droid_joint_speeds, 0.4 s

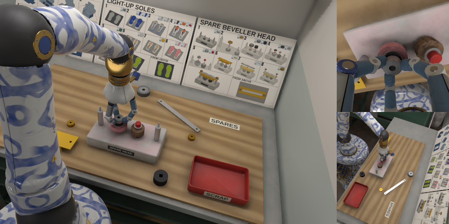R joints -38 10 -43 117 8 56 125, 427 -4 112, 0 0 -100, -69 -72 0, 21, tips 0 -19 144, 10 14 144, -19 5 145. Torso joints 487. Base. Camera -146 -237 721, 73 10 -67, 25 -96 13

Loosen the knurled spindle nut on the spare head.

[0.08, -0.01, 0.09, 0.00, -0.02, 0.00, -0.59, 0.79, -0.003, -0.001, 0.004, 0.004, -0.007, 0.001, 0.000, 0.004, 0.005, 0.000, 0.000, 0.000, 0.000]
